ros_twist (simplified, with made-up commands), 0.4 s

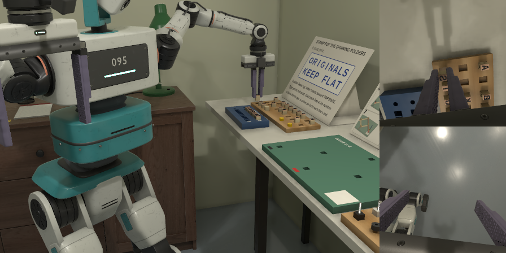R 417 -344 287, 0 0 -100, 0 -100 0, 128. L 61 744 54, 0 0 -100, 55 84 0, 16. Base. Camera 1031 -629 500, -67 67 -33, 71 70 -3

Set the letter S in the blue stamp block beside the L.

right_twist: {linear: {x: 0.000, y: 0.000, z: 0.000}, angular: {x: 0.00, y: 0.00, z: 0.00}}
right_gripper: {position: 0.128}
left_twist: {linear: {x: 0.040, y: -0.162, z: 0.050}, angular: {x: -0.01, y: -0.01, z: -0.02}}
left_gripper: {position: 0.000}
cmd_vel: {linear: {x: 0.000, y: 0.000}, angular: {z: 0.000}}
